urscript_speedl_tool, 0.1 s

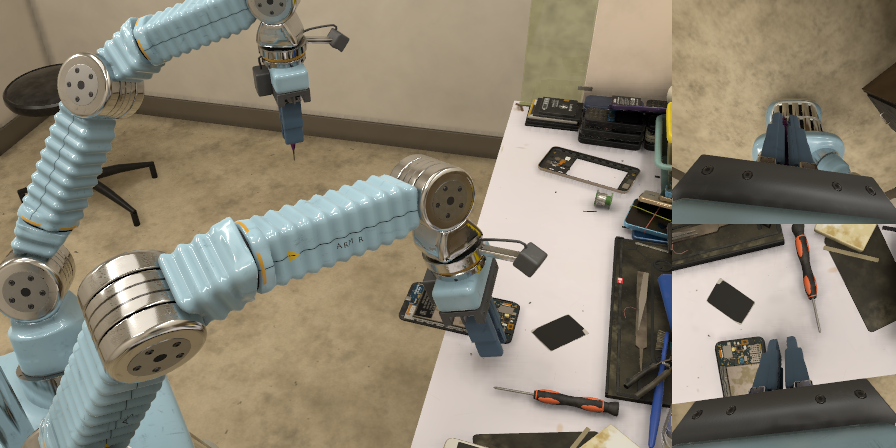R 145 664 598, 33 94 -11, -32 0 -95, 10. L -104 577 965, 0 100 0, 27 0 -96, 7. Camera 695, -4 62 78, 100 6 0

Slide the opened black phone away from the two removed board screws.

speedl(in_tool([-0.089, -0.110, -0.085, 0.01, 0.48, 0.00]), a=5) # right
rq_move(123) # right
speedl(in_tool([0.000, 0.000, 0.000, 0.00, 0.00, 0.00]), a=5) # left
rq_move(255) # left
